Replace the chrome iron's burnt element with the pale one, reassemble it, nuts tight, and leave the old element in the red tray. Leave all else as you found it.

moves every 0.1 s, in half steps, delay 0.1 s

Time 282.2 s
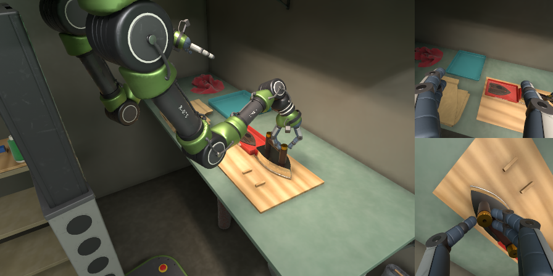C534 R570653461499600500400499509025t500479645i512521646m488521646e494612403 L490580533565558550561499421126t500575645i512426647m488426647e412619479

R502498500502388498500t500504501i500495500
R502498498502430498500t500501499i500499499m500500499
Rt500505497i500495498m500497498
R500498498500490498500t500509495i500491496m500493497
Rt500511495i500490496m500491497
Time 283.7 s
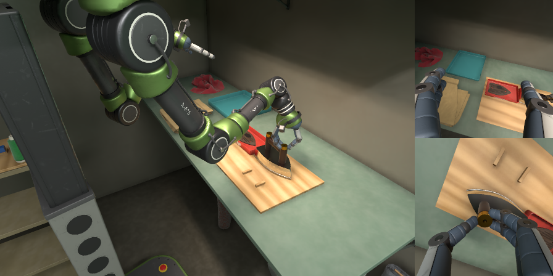C534 R570653461499600501416499554017t500483645i512517646m488516646e496610406 L490580533565558550561499421126t500575645i512426647m488426647e412619479

R499496496498594500500t500502500i500499500m500499500
R501496496498544500500t500499500i500501500m500501500
R500498498500474500500t500498500i500502500m500502500
R500498498500416500500t500497500i500503500m500503500
R498498500500380500500
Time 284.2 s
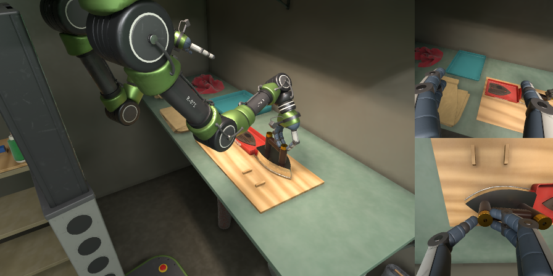C534 R570653461500600500442500581021t500481645i512519647m488518646e502605413 L490581533565558550561499421126t500575645i512426647m488426647e412619479

R498498498500368500500
R500498498500364498500t500498500m500501500
R500498500500364498500t500503500i500496500m500496500
R500498500500364498500i500495500
R500498500500372498500i500495500m500496500
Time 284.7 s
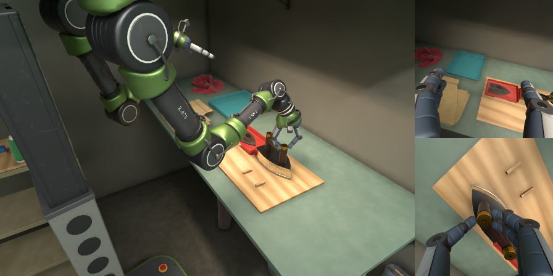C534 R570653461499600499400499498022t500480645i512519647m488519646e493612402 L490580533565558550561499421126t500575645i512426647m488426647e412619479

R500496500502408498500t500499500i500499500m500501500
R500498498502458498500t500505498i500497498m500498499
R501498496502526498500t500509496i500493497m500493497
R501500496500582500500t500508497i500494497m500494498
R501498496500618500500i500494498m500494498
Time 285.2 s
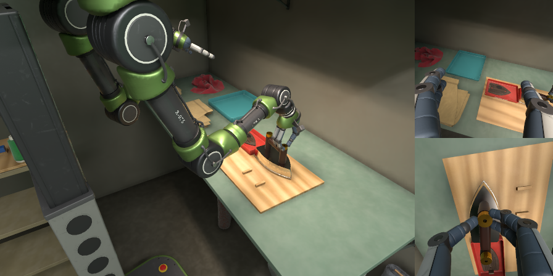C534 R570653461499600500407499462017t500483644i512516646m488517646e491615397 L490580533565558550561499421126t500575645i512426647m488426647e412619479

R499498496500632498500
R499498496498636498500t500507498m500494498
R499498496498638498500
R499498496498638498500
R499496496498630498500t500506499i500495499m500495499
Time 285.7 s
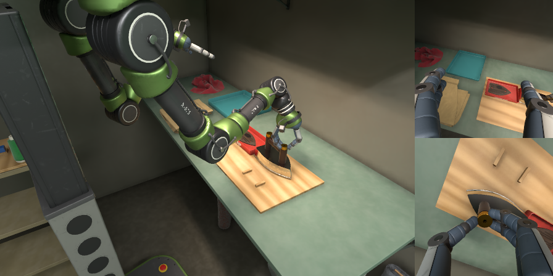C534 R570654461499600500416499554017t500483644i512516646m488517646e496610406 L490580533565558550561499421126t500575645i512426647m488426647e412619479

R499496496498592498500t500502500i500498500m500498500
R501496496498544500500t500499500i500501500m500501500
R500498498500474500500t500498500i500502500m500502500
R500498500500418500500t500497499
R500498500500382500500
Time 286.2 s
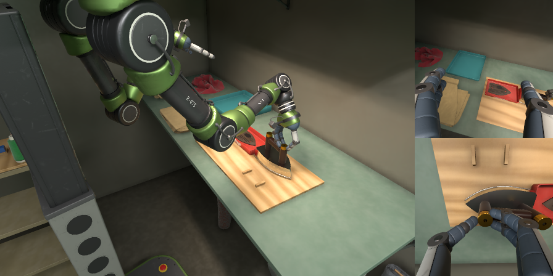C534 R570653461500600500442500581021t500481645i512519646m488519646e502605413 L490581533565558550561499421126t500575645i512426647m488426647e412619479

R500498498500368500500t500499500
R500498498500364500500
R500498498500362498500t500501501i500496500m500497500
R500498500500362498500t500502501m500496500
R500498500502370498500t500503501i500496500m500496500
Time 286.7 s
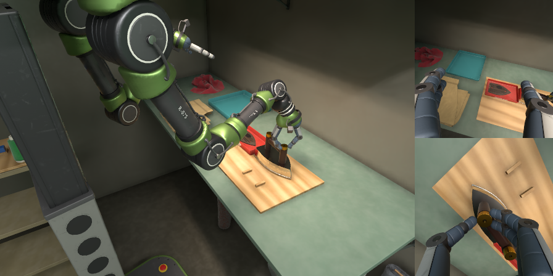C534 R570653461499600499400499498021t500480645i512518646m488518646e493612402 L490580533565558550561499421126t500575645i512426647m488426647e412619479

R500496500503408496500t500504501i500500501m500501500
Rt500503499i500496499m500498500
R500498498t500507497i500491497m500494498
Rt500508496i500489496m500491497
Rt500507497i500491496m500493497
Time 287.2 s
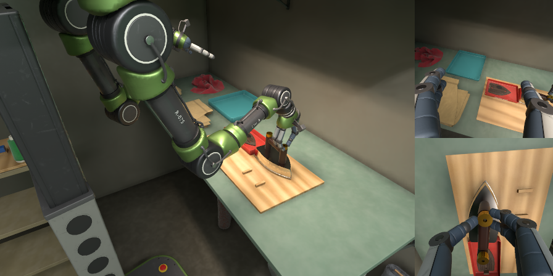C534 R570653461500600500413500450017t500483645i512517647m488516646e491615397 L490580533565558550561499421126t500575645i512426647m488426647e412619479

Rt500507497i500490496m500493497
R501498496500524500500t500509496i500489496m500491497
R501498496500566502500m500492497
R501498496500604500500
R501498496500628500500t500508497i500492497m500494498
R501498496500636498500t500506498i500494498m500495499
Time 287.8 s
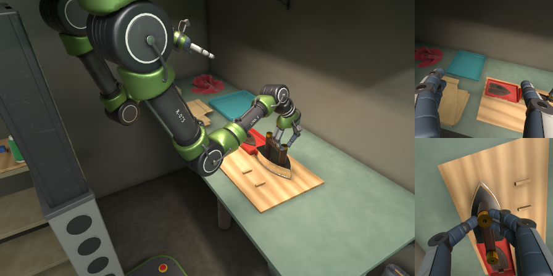C534 R570654461499600500402499478016t500482644i512516646m488515646e492614399 L490580533565558550561499421126t500575645i512426647m488426647e412619479

R501498494498638498500
R499498494498638498500
R499498496498636498500
R499498496498612498500t500503499i500496499m500497499
R499498496498570500500t500501500i500500501m500501500
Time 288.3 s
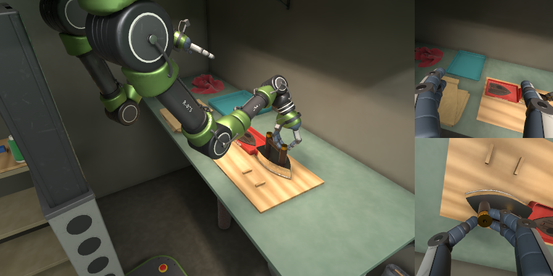C534 R570654461500600500429499570017t500482644i512516646m488516646e499607410 L490580533565558550561499421126t500575645i512426647m488426647e412619479

R501498496500508500500t500499500i500501500m500502500
R500498498500444500500t500497500i500503500m500503500
R500498498500396500500t500497500
R500498498500372500500t500498500m500502500
R500498498500366500500i500502499m500503500
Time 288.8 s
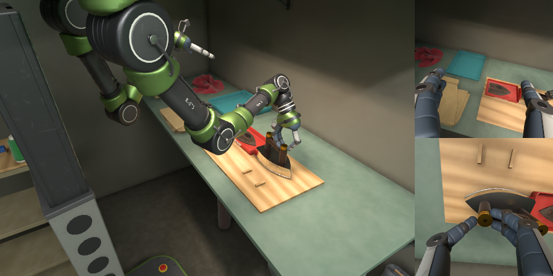C534 R570654461499600500429499570023t500480645i512519647m488519646e499607410 L490580533565558550561499421126t500575645i512426647m488426647e412619479

R500498500500364498500t500499500
R498498500500364498500t500503501i500495500m500495500
R498498500500364498500i500496500m500495500
R500498500503388496500i500496500
R502498498503430496500t500501500i500499500m500499500
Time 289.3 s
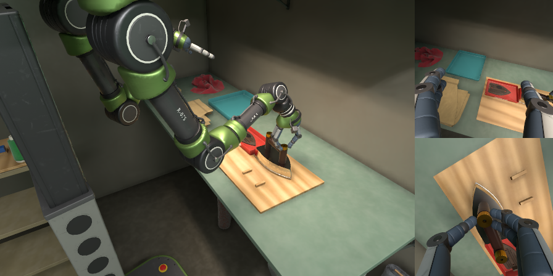C534 R570654461499600499402498479021t500480645i512518647m488518647e492614399 L490580533565558550561499421126t500575645i512426647m488426647e412619479

R500498498502492498500t500505498i500496499m500497499
R501498496500556500500t500509496i500492497m500493497
R501498496500604500500t500512495i500489496m500491496
R501498496500628500500t500509496i500492497m500493497
R501496496500636498500t500507498i500494498m500494498
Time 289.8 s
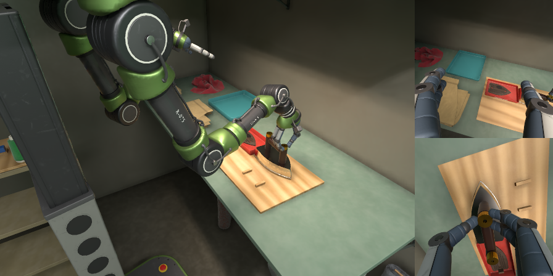C534 R570654461499600500402499478017t500483645i512516646m488516646e492614399 L490580533565558550561499421126t500575645i512426647m488426647e412619479

R499496496498636498500t500508498i500493498m500492498
R499496496498638498500t500507498m500493498
R499498496498638498500t500509497i500492498m500492498
R499498496498614498500t500505499i500496499m500496499
R501496496498570498500t500500499i500500499m500501500
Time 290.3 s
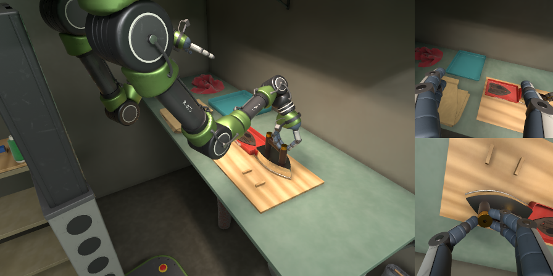C534 R570654461499600501429499570017t500483645i512516646m488516646e499607410 L490580533565558550561499421126t500575645i512426647m488426647e412619479

R500496498500508500500t500498500i500501500m500502500
R500498498500444500500t500497500i500502500m500503500
R500498500500396502500t500497500i500502500
R500500500500372500500
R500498498500364500500i500502500m500502500
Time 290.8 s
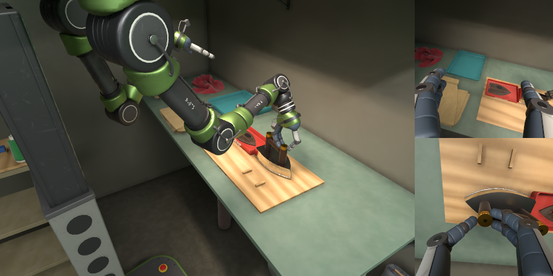C534 R570654461499600500429500571023t500480645i512519647m488519646e499607410 L490580533565558550561499421126t500575645i512426647m488426647e412619479

R500498498500364498500t500499500
R500498500500364498500t500503501i500495500m500495500
R498498500500364498500i500495500m500495500
R500498500502388498500t500504501i500495500m500495500
R500498498503430496500t500501500i500499500m500499500
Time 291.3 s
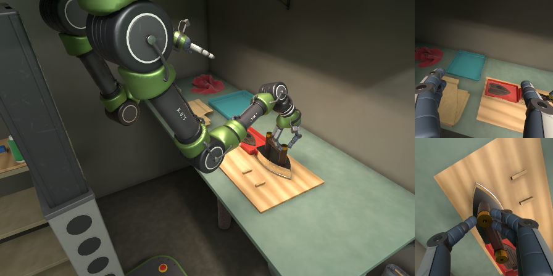C534 R570654461499600499402498479021t500480646i512518647m488518647e492614399 L490580533565558550561499421126t500575645i512426647m488426647e412619479

Rt500505498i500496499m500497499
Rt500509496i500491496m500493497
R500498498t500512495i500488495m500491496
Rt500510496i500489496
R500496498500508500500t500511496i500489496m500490497
